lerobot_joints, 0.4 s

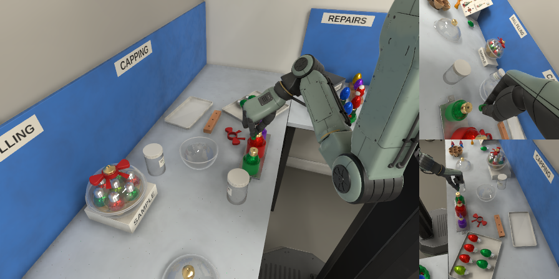R joints 70 -13 123 40 -100 -95, 303 -234 180, 13 -22 -97, 86 51 0, 0, tips 19 47 149, 23 60 150, 8 53 78, -13 51 69. Torso joints 817. Base. Camera 275 452 713, 20 -74 -64, -97 -25 -1
{"j1.pos": 69.9, "j2.pos": -13.2, "j3.pos": 122.7, "j4.pos": 39.7, "j5.pos": -99.5, "j6.pos": -95.0, "grip.pos": 0, "thumb_x.pos": 19.4, "thumb_y.pos": 47.2, "thumb_z.pos": 149.1, "index_x.pos": 22.7, "index_y.pos": 59.9, "index_z.pos": 149.7, "middle_x.pos": 8.2, "middle_y.pos": 53.0, "middle_z.pos": 78.1, "ring_x.pos": -13.3, "ring_y.pos": 51.1, "ring_z.pos": 69.1, "t1.pos": 817.4, "forward.pos": 0.0, "left.pos": 0.0, "turn_left.pos": 0.0}

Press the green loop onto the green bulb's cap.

{"j1.pos": 71.4, "j2.pos": -16.8, "j3.pos": 120.5, "j4.pos": 40.4, "j5.pos": -94.6, "j6.pos": -100.7, "grip.pos": 0, "thumb_x.pos": 20.5, "thumb_y.pos": 55.2, "thumb_z.pos": 146.8, "index_x.pos": 23.7, "index_y.pos": 53.9, "index_z.pos": 147.7, "middle_x.pos": 8.2, "middle_y.pos": 53.1, "middle_z.pos": 78.0, "ring_x.pos": -13.3, "ring_y.pos": 51.2, "ring_z.pos": 69.2, "t1.pos": 817.4, "forward.pos": -0.1, "left.pos": 0.0, "turn_left.pos": 0.0}
